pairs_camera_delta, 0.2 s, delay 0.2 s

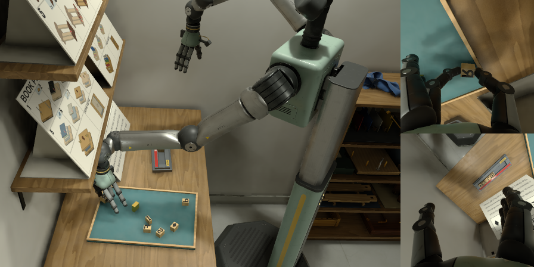R -44 -317 1692, -8 79 61, -54 48 -69, 126, tips 0 -75 145, 23 74 147, 0 74 147, -23 74 147. L -381 251 1524, -9 79 61, -81 -42 41, 23, tips 0 22 145, 23 -92 138, 0 -18 146, -23 -91 138. Base. Camera 1205, 9 -79 -61

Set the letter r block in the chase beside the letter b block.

R: position x=+1 y=+0 z=+0 | L: position x=+34 y=-28 z=-12 rotation rx=-2.3 ry=+20.5 rz=+15.8 grip=-15 thumb thumb_x=+0 thumb_y=-12 thumb_z=-4 index index_x=+0 index_y=+11 index_z=+6 middle middle_x=+0 middle_y=+17 middle_z=-7 ring ring_x=+0 ring_y=+4 ring_z=+2
